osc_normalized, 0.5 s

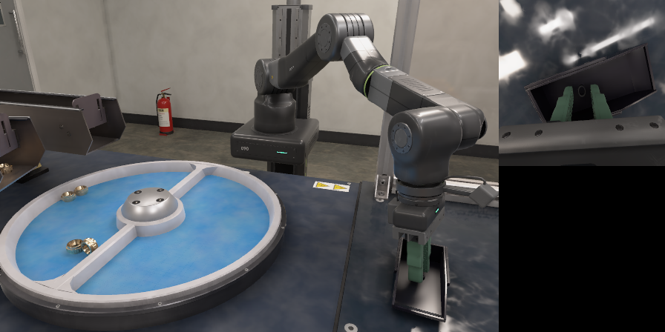R 721 433 843, 9 13 -99, 94 -34 4, 26. Camera 1281 339 1232, -87 -31 -38, -33 94 -1

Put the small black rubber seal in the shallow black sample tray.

[-0.002, 0.002, 0.105, 0.000, 0.000, 0.000, 0.50]
